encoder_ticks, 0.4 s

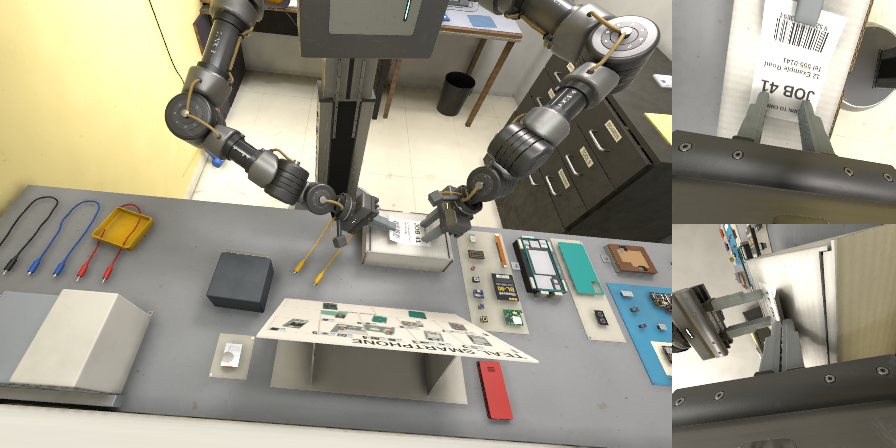R joints 53 28 -83 89 -21 5 -39, 528 25 941, 16 89 -43, -7 -42 -90, 0. L joints 90 22 -119 87 -44 12 -123, 546 118 941, -5 -34 -94, -98 17 -1, 35. Torso joints 851. Base. Camera 929 -205 1584, -54 12 -83, 11 99 7
2650,2369,1101,3062,1810,2110,1599,0,3076,2300,688,3041,1551,2189,654,35,851,0,0,2048

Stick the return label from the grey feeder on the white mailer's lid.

2652,2372,1106,3066,1808,2115,1607,14,3071,2296,686,3032,1551,2192,652,35,851,0,0,2048
